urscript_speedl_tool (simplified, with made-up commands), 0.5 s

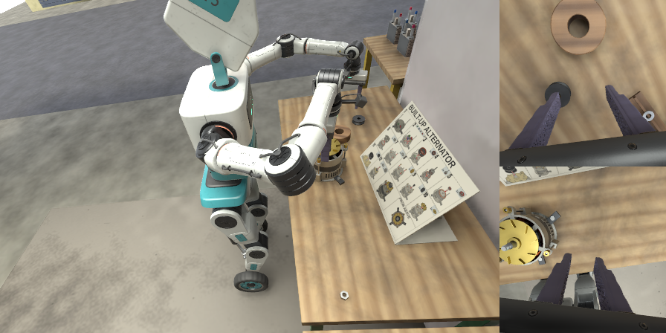R 149 634 646, 0 100 0, -32 0 -95, 37. L 341 778 1101, -2 100 0, -92 -2 39, 74. Base. Camera 887, -12 71 70, 99 16 0

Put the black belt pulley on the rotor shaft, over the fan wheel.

right: speedl(in_tool([0.024, 0.220, 0.008, 0.00, 0.00, 0.00]), a=5)
right: rq_move(181)
left: speedl(in_tool([-0.039, -0.107, 0.109, 0.00, 0.00, 0.00]), a=5)
left: rq_move(108)
set_base([0.000, 0.000, 0.000])
